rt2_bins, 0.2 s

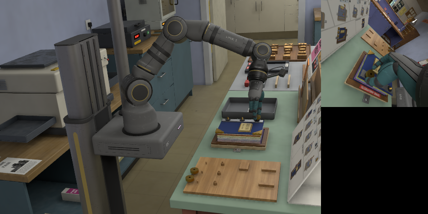R 499 -7 77, 1 0 -100, -21 -98 0, 17, tips 13 19 104, 13 61 106, 5 37 62. Base. Camera 635 -1274 588, -34 88 -34, 94 32 -10

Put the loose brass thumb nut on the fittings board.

0 128 128 128 128 128 51 201 128 128 128 128 128 128 128 128 128 128 128 128
